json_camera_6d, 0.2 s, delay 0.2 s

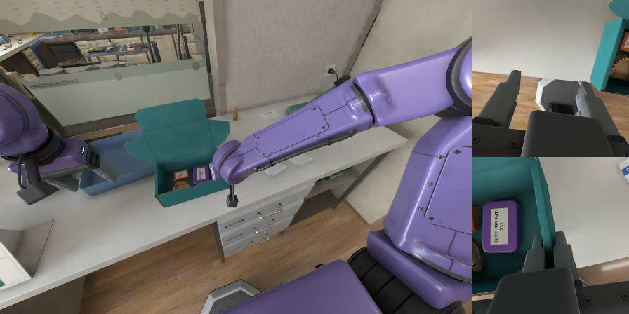R -39 48 540, -18 17 97, 95 -22 22, 13. L -341 55 382, -7 53 85, 95 -23 22, 70. Base. Camera 597, 0 -69 -73
{"right": {"position": [-0.039, 0.048, 0.540], "rotation": [-0.252, -0.960, 0.124, 0.951, -0.221, 0.217], "gripper": 0.013}, "left": {"position": [-0.341, 0.055, 0.382], "rotation": [-0.312, -0.819, 0.482, 0.947, -0.229, 0.223], "gripper": 0.070}, "base": [0.000, 0.000, 0.000]}

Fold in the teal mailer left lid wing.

{"right": {"position": [-0.038, 0.048, 0.540], "rotation": [-0.248, -0.961, 0.123, 0.951, -0.217, 0.222], "gripper": 0.000}, "left": {"position": [-0.340, 0.053, 0.383], "rotation": [-0.313, -0.819, 0.481, 0.947, -0.230, 0.224], "gripper": 0.070}, "base": [0.000, 0.000, 0.049]}
